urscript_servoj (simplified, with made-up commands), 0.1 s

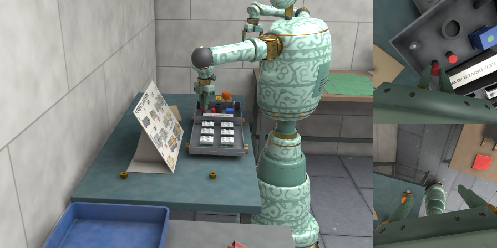R joints 125 71 -111 105 -118 116 -156, 419 -398 309, 1 0 -100, -50 -87 -1, 110. L joints 93 64 -114 126 98 -83 -15, 345 276 99, 0 0 -100, -97 26 0, 20. Torso joints 400. Base. Camera -667 1864 792, 53 -75 -39, -82 -58 0
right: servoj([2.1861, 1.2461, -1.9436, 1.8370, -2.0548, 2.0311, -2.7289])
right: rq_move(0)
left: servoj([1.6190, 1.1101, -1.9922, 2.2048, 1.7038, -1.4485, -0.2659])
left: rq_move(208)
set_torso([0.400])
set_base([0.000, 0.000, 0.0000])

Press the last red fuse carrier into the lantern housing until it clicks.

right: servoj([2.1851, 1.2444, -1.9437, 1.8350, -2.0542, 2.0302, -2.7289])
left: servoj([1.5991, 1.1021, -1.9943, 2.1907, 1.6828, -1.4317, -0.2717])
left: rq_move(254)
set_base([0.000, 0.000, 0.0002])
